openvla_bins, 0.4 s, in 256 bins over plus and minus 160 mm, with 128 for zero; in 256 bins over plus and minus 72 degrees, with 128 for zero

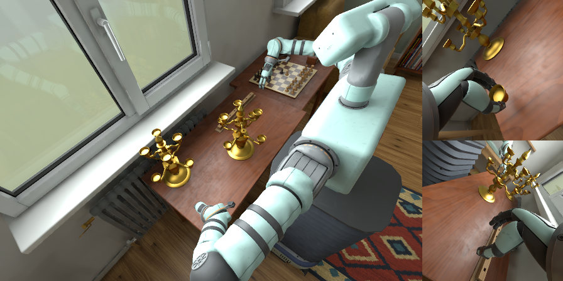R 310 -320 1153, 12 61 79, -64 65 -40, 53, tips 13 7 104, 20 72 105, 6 72 105. L -26 307 848, 12 61 78, 77 44 -46, 31, tips 13 -17 104, 20 -61 105, 6 -60 105. Base. Camera 909, -11 -61 -79

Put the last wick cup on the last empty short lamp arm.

128 128 128 128 128 128 167 128 128 128 128 128 128 128 128 128 134 74 145 131 144 149 49 128 128 128 128 128 128 128 128 128 128 128 128
